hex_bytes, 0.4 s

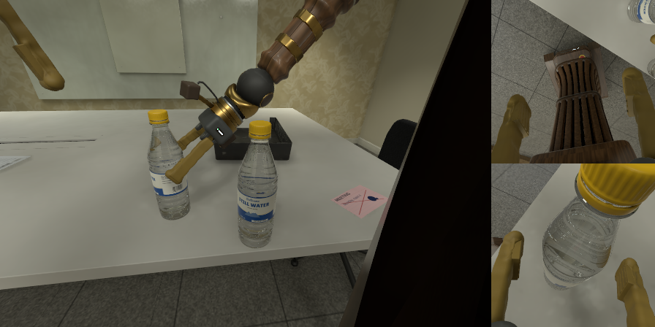R -136 171 345, -74 62 -27, -34 1 94, 100. L -228 14 166, 0 100 0, 61 0 79, 100. Camera 289, 1 45 89, 100 -1 0

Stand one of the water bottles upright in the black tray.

80A7FA859800800800000800800800800800800000
